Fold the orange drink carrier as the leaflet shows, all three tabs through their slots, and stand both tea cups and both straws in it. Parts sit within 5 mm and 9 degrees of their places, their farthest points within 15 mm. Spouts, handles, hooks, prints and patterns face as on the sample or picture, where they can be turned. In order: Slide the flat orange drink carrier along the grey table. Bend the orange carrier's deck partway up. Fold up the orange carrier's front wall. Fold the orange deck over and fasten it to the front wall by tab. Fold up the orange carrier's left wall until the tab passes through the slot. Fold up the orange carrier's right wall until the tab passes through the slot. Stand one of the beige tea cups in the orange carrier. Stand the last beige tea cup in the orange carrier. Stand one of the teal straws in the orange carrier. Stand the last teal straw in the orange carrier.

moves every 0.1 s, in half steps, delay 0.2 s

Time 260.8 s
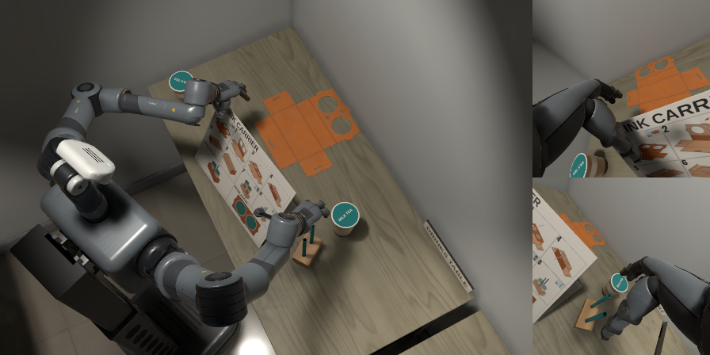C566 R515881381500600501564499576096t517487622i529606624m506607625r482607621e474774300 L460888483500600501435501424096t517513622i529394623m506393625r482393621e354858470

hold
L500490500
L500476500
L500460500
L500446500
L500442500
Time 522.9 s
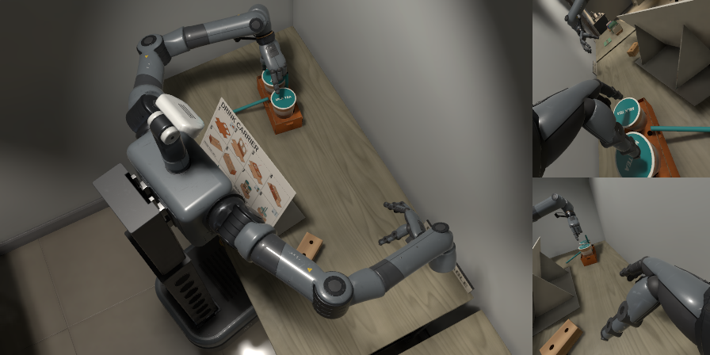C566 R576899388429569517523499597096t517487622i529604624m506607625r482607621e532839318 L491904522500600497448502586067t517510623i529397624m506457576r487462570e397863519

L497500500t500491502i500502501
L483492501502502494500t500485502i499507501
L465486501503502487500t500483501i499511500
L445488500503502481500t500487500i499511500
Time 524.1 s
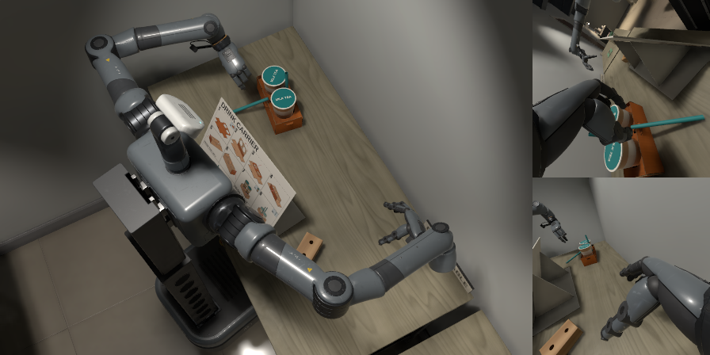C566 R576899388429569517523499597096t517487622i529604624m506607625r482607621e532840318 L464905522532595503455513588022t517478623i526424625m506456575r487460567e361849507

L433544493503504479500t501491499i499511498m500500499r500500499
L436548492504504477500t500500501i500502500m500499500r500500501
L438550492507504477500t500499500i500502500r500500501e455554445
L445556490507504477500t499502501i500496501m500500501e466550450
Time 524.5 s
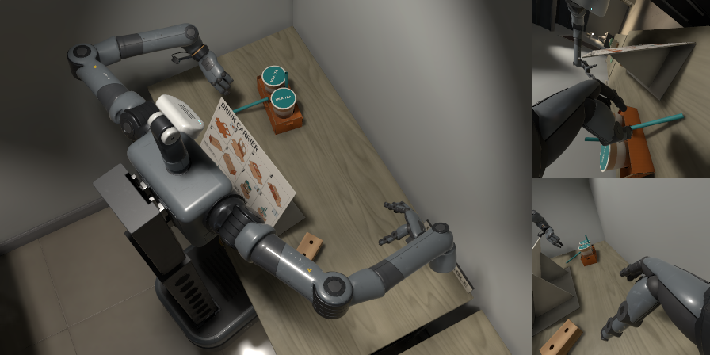C566 R576899388429569517523499597096t517487622i529604624m506607625r482607621e532840318 L448914520551586504461519590013t517475623i525434624m506456574r487460566e349847497

L455562488504504477500e475552455
L471568488504504477500r500500499e489556467
L488566490504502480500
L501554490503502484500
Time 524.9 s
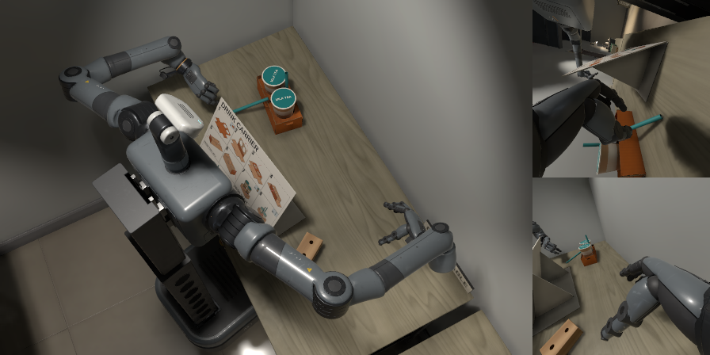C566 R576899388429569517523499597096t517487622i529604624m506607625r482607621e532839318 L439925518565576506467521592017t517477624i526431625m506456575r487460567e341859486

L506538492502502488500
L507520495502502494500
hold
hold
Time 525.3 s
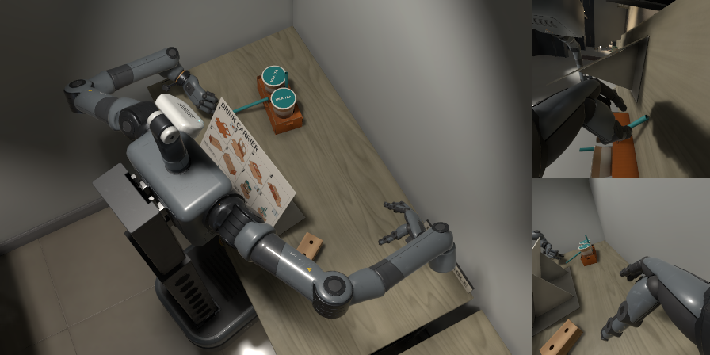C566 R576899388429569517523499597096t517487622i529604624m506607625r482607621e532839318 L438936516575566506472524593017t517477624i526430625m506456575r487460566e342870482

hold
hold
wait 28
L510512498500498497500
L521522494
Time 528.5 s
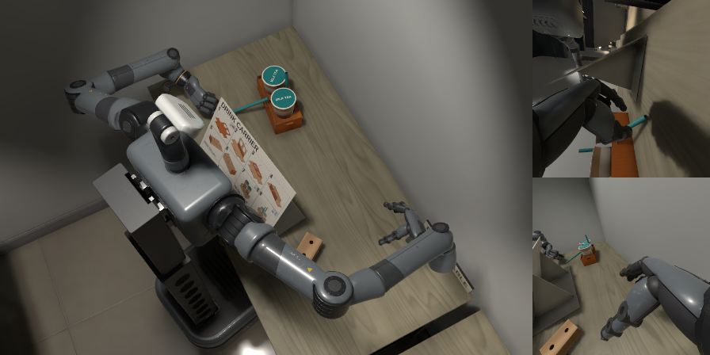C566 R576899388429569517523499597096t517487622i529604624m506607625r482607621e532839318 L439937516575566506472523593017t517477624i526430625m506456575r487460566e342871482

L528528492500498497500e513520506
L528528492500496497500
L521526497
L513522498
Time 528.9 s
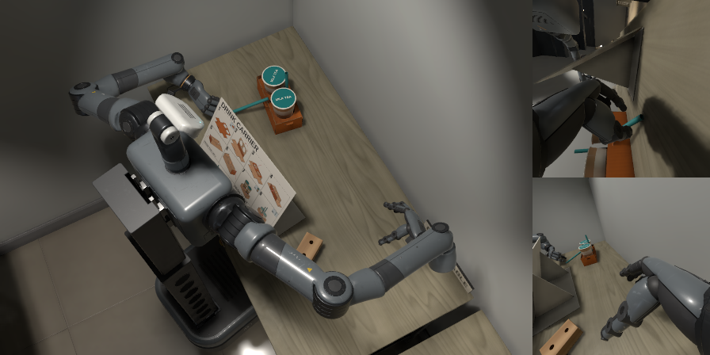C566 R576899388429569517523499597096t517487622i529604624m506607625r482607621e532839318 L444942515576564507471524593017t517477624i526430625m506456575r487460566e344875482

L510518498
L507516501
L504510501
hold
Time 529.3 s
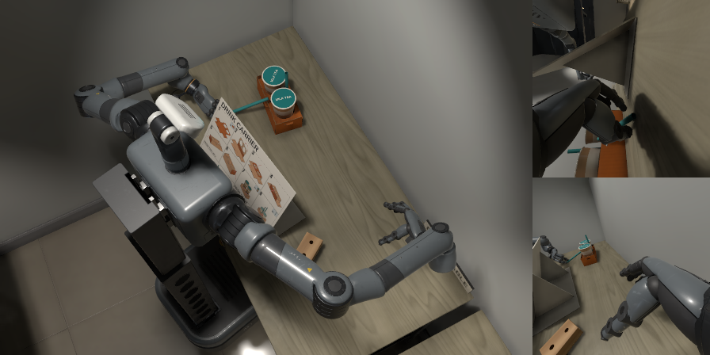C566 R576899388429569517523499597096t517487622i529604624m506607625r482607621e532839318 L447947514577564508471524593017t517477624i526430625m506456575r487460566e346879483

L500500500
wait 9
Lt500495500i500503500
Lt500493500i499505500
hold
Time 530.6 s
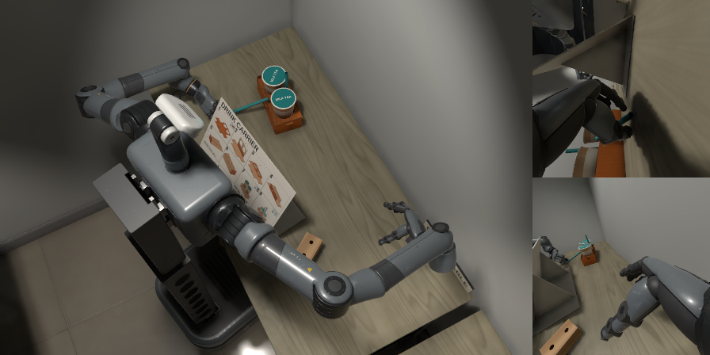C566 R576899388429569517523499597096t517487622i529604624m506607625r482607621e532839318 L447947514576564508471524592017t517477624i526430625m506456575r487460566e347880483

Lt500494500i499505500
Lt500494500i499505500
Lt500494500i499505500
Lt500494500i499506500
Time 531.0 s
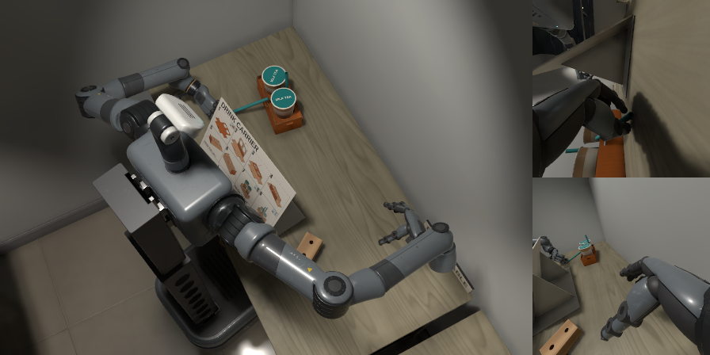C566 R576899388429569517523499597096t517487622i529604624m506607625r482607621e532839318 L447947514576564508471524592007t517470624i525435625m506456575r487460566e347880483

Lt500494500i499506500
Lt501498499i500502499
Lt501494498i499506498m500500499r500500499
Lt501491496i499509496m500500497r500500497
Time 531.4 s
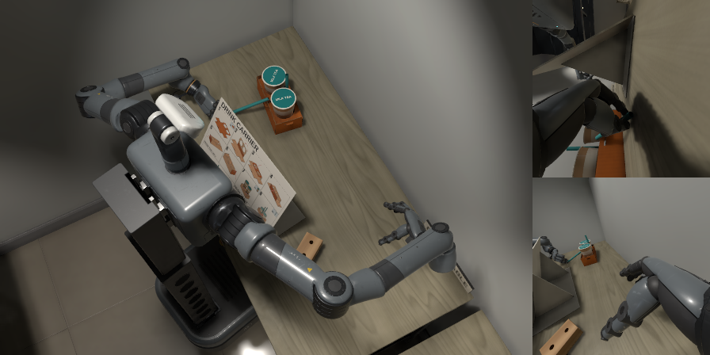C566 R576899388429569517523499597096t517487622i529604624m506607625r482607621e532839318 L447947514576564508471524592000t516464625i525441626m506456575r487460566e347880483

Li499508497
Li499509497m500500497r500500497
Lt503492498m500500497r500500497
Lm500500497r500500497
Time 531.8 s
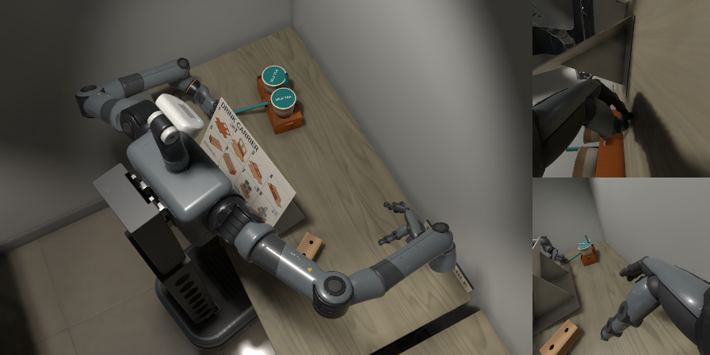C566 R576899388429569517523499597096t517487622i529604624m506607625r482607621e532839318 L447947514576564508471524592000t515463623i525441625m506456572r487460564e347880483

hold
L500498500t503494499i500506498m500500497r500500497
L500488500t502496499i499505498m500500497r500499498
L498478499t502495499m500500498r500499500
